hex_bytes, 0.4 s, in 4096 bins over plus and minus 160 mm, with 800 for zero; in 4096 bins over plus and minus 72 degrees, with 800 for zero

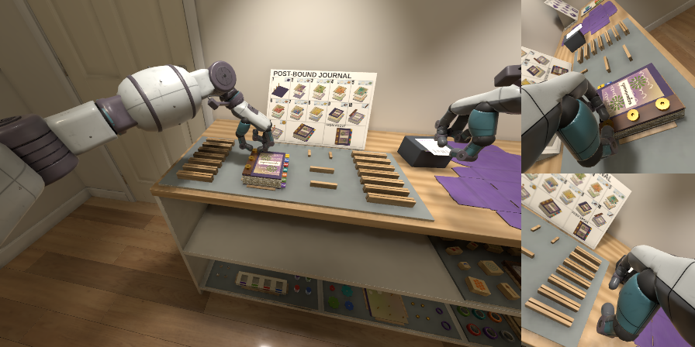R 449 241 400, 0 100 0, 19 0 98, 16, tips 24 33 133, 26 84 136, 9 54 93. L -18 353 594, -5 100 1, -100 -5 2, 4, tips 24 -39 133, 27 -72 136, 9 -56 79. Base. Camera 413, 0 61 79, 100 0 0

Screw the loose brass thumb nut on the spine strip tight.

800800800800800800DD88008008008008008008008008007FA81E7C47F682D4D6F027FA84680E7F97C580F800800800800800800
